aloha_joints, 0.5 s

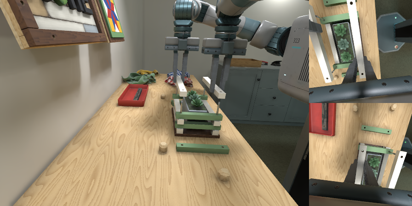R joints 111 24 -103 105 -72 81 -12, 561 -67 964, 0 0 -100, -100 1 0, 21. L joints 106 25 -91 125 105 -86 8, 439 54 963, 0 0 -100, -100 1 0, 21. Torso joints 609. Base. Camera 644 652 1127, 2 -94 -35, -100 -3 3
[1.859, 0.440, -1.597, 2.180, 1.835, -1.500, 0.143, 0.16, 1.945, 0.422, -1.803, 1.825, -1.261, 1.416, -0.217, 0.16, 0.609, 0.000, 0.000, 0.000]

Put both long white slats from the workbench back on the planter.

[1.818, 0.436, -1.626, 2.197, 1.777, -1.478, 0.162, 0.10, 1.920, 0.419, -1.836, 1.841, -1.295, 1.374, -0.204, 0.10, 0.609, 0.000, 0.000, 0.000]
